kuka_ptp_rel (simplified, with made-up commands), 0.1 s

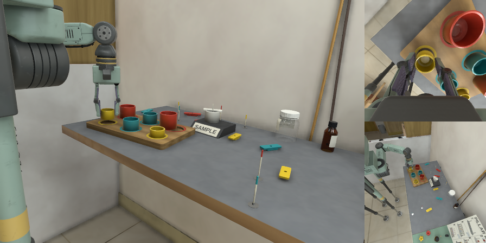R joints -92 95 78 138 78 95 83, 519 120 63, 0 0 -100, 77 -64 0, 44. Torso joints 598. Base. Camera -43 -545 273, 81 52 -27, 55 -83 6

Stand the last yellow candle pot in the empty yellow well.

PTP_REL {A1 0.00, A2 -0.21, A3 0.50, A4 0.11, A5 0.50, A6 -0.19, A7 -0.03}
GRIP(37.1)
